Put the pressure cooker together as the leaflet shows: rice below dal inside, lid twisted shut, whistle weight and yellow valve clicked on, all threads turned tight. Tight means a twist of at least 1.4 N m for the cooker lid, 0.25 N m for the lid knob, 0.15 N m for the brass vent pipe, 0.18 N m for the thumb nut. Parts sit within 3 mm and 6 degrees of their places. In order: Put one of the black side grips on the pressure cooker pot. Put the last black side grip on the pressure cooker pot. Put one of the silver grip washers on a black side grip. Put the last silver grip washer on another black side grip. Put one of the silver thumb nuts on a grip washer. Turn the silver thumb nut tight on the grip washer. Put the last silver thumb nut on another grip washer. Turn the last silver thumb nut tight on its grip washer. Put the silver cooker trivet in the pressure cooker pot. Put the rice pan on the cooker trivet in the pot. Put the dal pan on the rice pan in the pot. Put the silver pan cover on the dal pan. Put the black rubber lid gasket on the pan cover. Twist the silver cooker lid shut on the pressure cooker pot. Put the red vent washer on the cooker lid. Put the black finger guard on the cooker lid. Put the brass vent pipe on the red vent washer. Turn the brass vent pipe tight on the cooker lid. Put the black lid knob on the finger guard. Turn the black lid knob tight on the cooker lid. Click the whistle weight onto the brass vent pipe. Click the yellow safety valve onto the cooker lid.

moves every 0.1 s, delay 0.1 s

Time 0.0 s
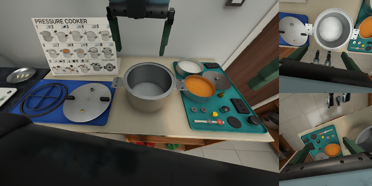C554 R574538280500600499401500517110e617481215 L501537313500600500598500482110e426499301

hold
L496500500
L490501501
L479502502
L466502502
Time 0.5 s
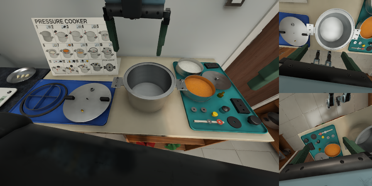C554 R574538280500600499401500516110e617481215 L498538313500600500598500482110e424500301

L454503502
L446504503e451511489
L442504503e450512485
L442504503e451514482
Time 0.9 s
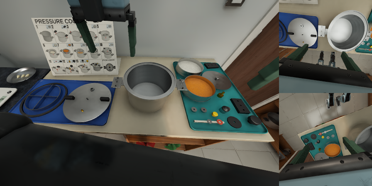C554 R574538280499600499401500516110e617481215 L478539314501600500598499482110e407504299

L443504503e454516480
L443504503e458518479
L446503503e462518478
L452503503e469517480
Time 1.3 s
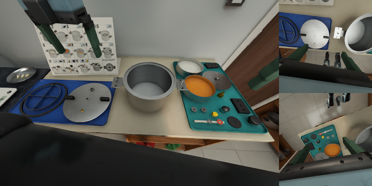C554 R574538280499600500401500516110e617481215 L453541316501600500598499482110e387511290

L464503502e478512484
L477502502
L488501501
hold
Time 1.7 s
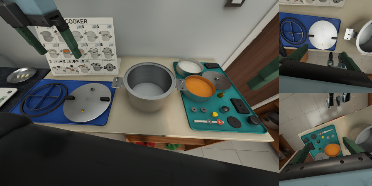C554 R574538280500600500401500517110e617481215 L440542317501600500598500482110e377516283

hold
L500500500
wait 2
R502499500500501500500
R506499501501503500500
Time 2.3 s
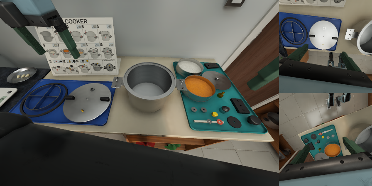C554 R574538280500600499401500517110e617481215 L439542317500600500598500482110e376517282

R511498501502505500500
R516496501503507501500
R521495501503510501500
R527495500504513501500e508508482
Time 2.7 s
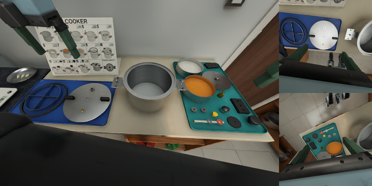C554 R579537280499600502403499523110e619483213 L439542317500600500598500482110e376517282

R531495499504515502500e509511479
R535496498505517502500e512515478
R538498497505518503500e514518478
R541500495505520504500e515521477
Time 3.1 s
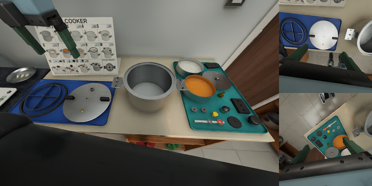C554 R592535280497600509410494544110e623488204 L439542316500600500598500482110e376517282

R542504494504521505500e516525478
R543507493503521505500
R542512493503521506500
R540517493502521507500
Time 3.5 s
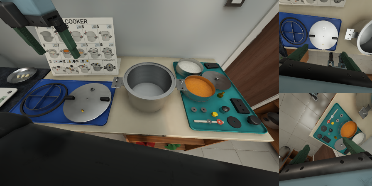C554 R610537277494598516428484568110e630499195 L439542317500600500598500482110e376517282

R537522495501521508500
R533526497500520508500e514539494
R528530500498519508500e515543500
R522533503497517508500e513540506
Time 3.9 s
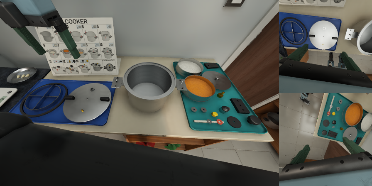C554 R626546275487597521455476586110e637515190 L439542317500600500598500482110e376517282

R516534507496516507500e511537510
R511535512495514506500e510537516
R505534515495512505500e509535520
R500532518494510504500
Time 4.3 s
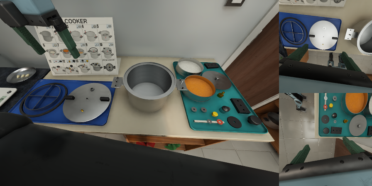C554 R633560278481596519479477595110e642531194 L439542316500600500598500482110e376517282

R496529521494509503500
R493528523494508501500e503523531
R491523524494506499500e501517532
R490518524494505497500e500509531
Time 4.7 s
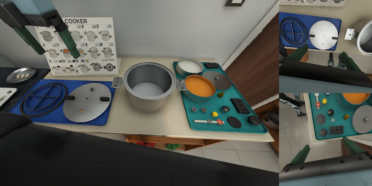C554 R632574287479597513493486599110e644544206 L439542317500600500598500482110e376517282

R489515523494505496500e498507532
R489510522496504495500e497505530
R490509520496504495500e496503528
R491507518496503494500e496500526 L500501500
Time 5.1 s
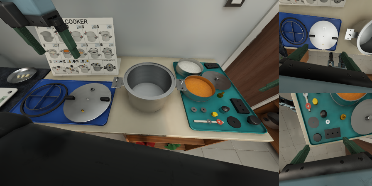C554 R627580297485599506500494600110e643548220 L439542317500600500598500482110e376517282

R492502517497503494500e496496522
R492502515498502494500e496496520
R494500513499502494500e496496517
R496500510499502495500e496498514
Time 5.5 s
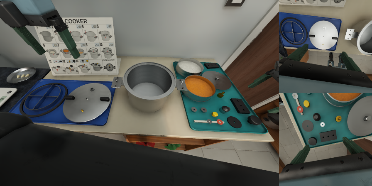C554 R624582304494600501504499600110e641546230 L439542316500600500598500482110e376517282

R497499507499501497500e497497510
R498500505500501498500
hold
R500500500500500499500
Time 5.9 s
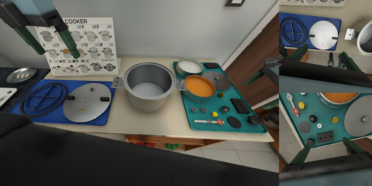C554 R622582307499600500506500600110e640545235 L439542317500600500598500482110e376517282

R500500500
hold
hold
R500497500
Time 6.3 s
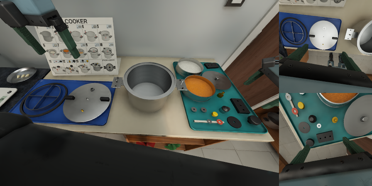C554 R622582308500600500506500600110e640545235 L439542317500600500598500482110e376517282

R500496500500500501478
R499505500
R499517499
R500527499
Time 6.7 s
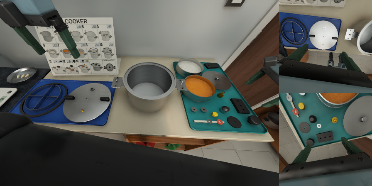C554 R622582308499600500506500600094e640546235 L439542317500600500598500482110e376517282

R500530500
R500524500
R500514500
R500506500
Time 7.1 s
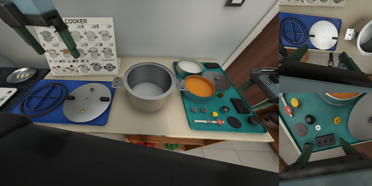C554 R622593307500600500506500600088e640549233 L439542317500600500598500482110e376517282

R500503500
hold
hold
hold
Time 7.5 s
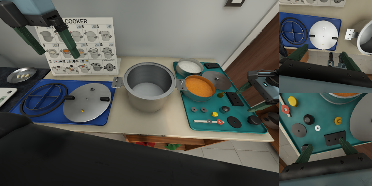C554 R622595307500600500506500600088e640549233 L439542317500600500598500482110e376517282

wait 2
R500496501500500500503
R501494504
R505498512500500499500
R508505519
R508512521
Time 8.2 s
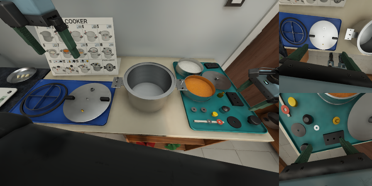C554 R623593310500600500506500600091e640549235 L439542317500600500598500482110e376517282

R507517518
R504520510
R501520503
R500516500
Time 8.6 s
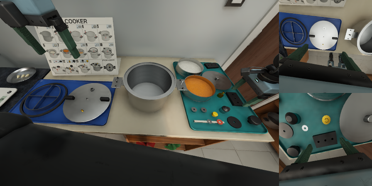C554 R626600317500600500506500600091e637552241 L439542317500600500598500482110e376517282

R500510500
R500505500
R500502500
hold
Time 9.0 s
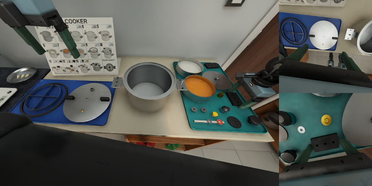C554 R626605317500600500506500600091e637554241 L439542317500600500598500482110e376517282

hold
R500500500500500500460
R500500500500500500460
R500500500500500500460
R500500500500500500490
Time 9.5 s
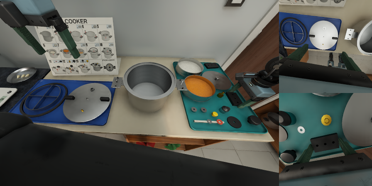C554 R626605317500600500506500600080e637554241 L439542317500600500598500482110e376517282

R500500500500500500490
R500500500500500500490
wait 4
R500493500
R500485500
R496475500e501489501
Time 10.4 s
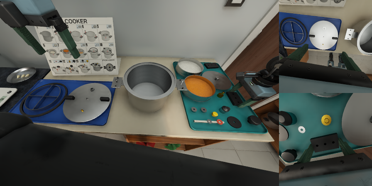C554 R626603317500600500506500600079e637553241 L439542317500600500598500482110e376517282

R488470500
R473469501
R459473502
R449476503
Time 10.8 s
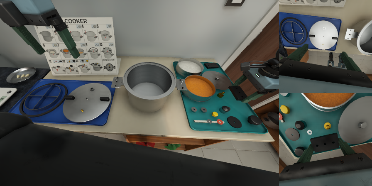C554 R618591317501600500506500600079e637549242 L439541316500600500598500482110e376517282

R445478503500500501500
R444479503
R443479502500499501500e485486526
R444479502e483479526
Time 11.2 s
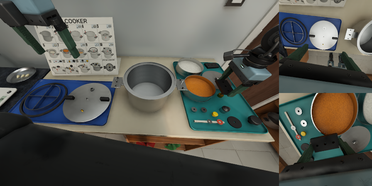C554 R595581318500600500506500600079e632547252 L439541316500600500598500482110e376517282

R443478502e481474526
R444479502e477476528
R447480502e475474526
R456483503e477478521
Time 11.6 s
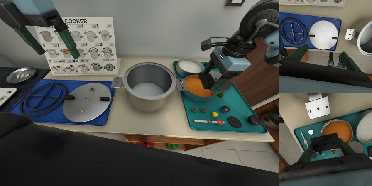C554 R570572319501600500505500600079e624537264 L439542316500600500598500482110e376517282

R467487502
R478493501
R488496501
R494497500
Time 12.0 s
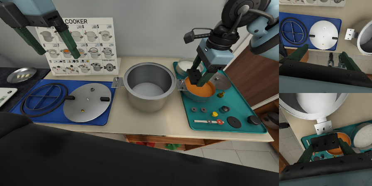C554 R558568320500600500506500600079e615531271 L439542317500600500598500482110e376517282

R497498500
hold
hold
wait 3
R496503501500499500500
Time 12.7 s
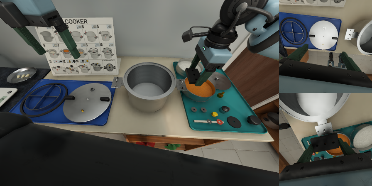C554 R556567320500600500505500600079e614531272 L439542317500600500598500482110e376517282

R490506502
R485509502500499500500
R483511503500498500500
R487511502
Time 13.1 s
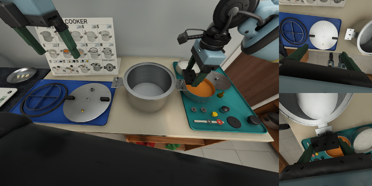C554 R553569321500600500504500600079e612532274 L439542317500600500598500482110e376517282

R493510501
R498508500
R500506500
R500503500
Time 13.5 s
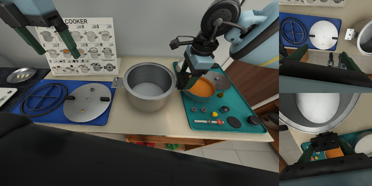C554 R549574321500600500503500600079e610534276 L439542317500600500598500482110e376517282

R500502500
hold
hold
hold
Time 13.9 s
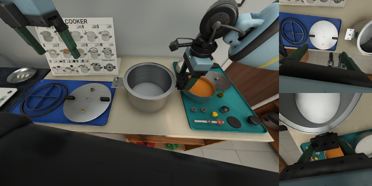C554 R549575321500600500503500600079e610534276 L439542317500600500598500482110e376517282

R500504500
R500508500
R500508500
R500506500
hold
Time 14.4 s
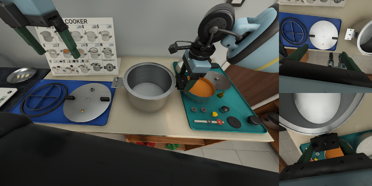C554 R549577321500600500503500600079e610536276 L439542317500600500598500482110e376517282

R500502500
hold
hold
hold
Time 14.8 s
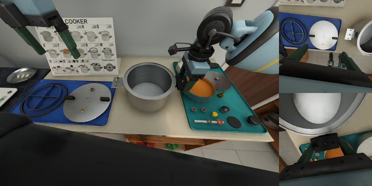C554 R549579321500600500503500600079e610536276 L439542317500600500598500482110e376517282

R500502500
R500505500
R500505500
hold
hold
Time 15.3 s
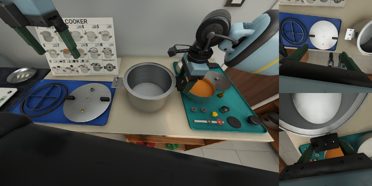C554 R549580321500600500503500600079e610537276 L439542317500600500598500482110e376517282

R500501500500500501511
hold
R500501500500500500500
hold
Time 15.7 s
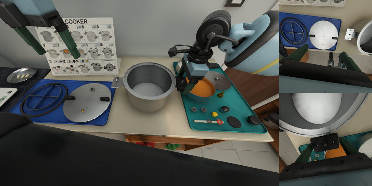C554 R549580321500600500503500600090e610537276 L439542317500600500598500482110e376517282

hold
hold
R500493500
R501484500
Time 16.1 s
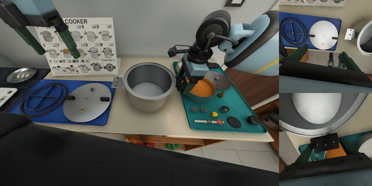C554 R549580321500600500503500600090e610537276 L439542317500600500598500482110e376517282

R504475499500501500500
R510472499500502500460
R524480498500505500460
R538493497500508500460e523496480
